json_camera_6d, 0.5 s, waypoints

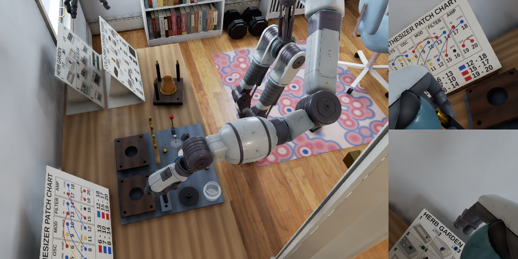R -436 -502 1251, 0 60 80, -91 33 -24, 119, tips 21 -14 152, 30 130 154, 6 130 155. L -112 229 1084, -3 61 79, 92 -30 27, 2, tips 24 -41 132, 28 -73 135, 9 -53 86. Base. Camera 1162, -1 -60 -80
{"right": {"position": [-0.436, -0.502, 1.251], "rotation": [0.407, 0.733, -0.545, -0.914, 0.329, -0.240], "gripper": 0.119, "thumb": [0.021, -0.014, 0.152], "index": [0.030, 0.130, 0.154], "middle": [0.006, 0.130, 0.155]}, "left": {"position": [-0.112, 0.229, 1.084], "rotation": [-0.396, -0.733, 0.554, 0.918, -0.295, 0.265], "gripper": 0.002, "thumb": [0.024, -0.041, 0.132], "index": [0.028, -0.073, 0.135], "middle": [0.009, -0.053, 0.086]}, "base": [0.000, 0.000, 0.000]}

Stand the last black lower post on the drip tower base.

{"right": {"position": [-0.437, -0.501, 1.251], "rotation": [0.407, 0.733, -0.545, -0.913, 0.329, -0.240], "gripper": 0.119, "thumb": [0.021, -0.014, 0.152], "index": [0.030, 0.130, 0.154], "middle": [0.006, 0.130, 0.155]}, "left": {"position": [-0.112, 0.226, 1.080], "rotation": [-0.395, -0.733, 0.553, 0.918, -0.296, 0.264], "gripper": 0.000, "thumb": [0.027, -0.057, 0.126], "index": [0.030, -0.058, 0.128], "middle": [0.009, -0.054, 0.080]}, "base": [0.000, 0.000, 0.000]}
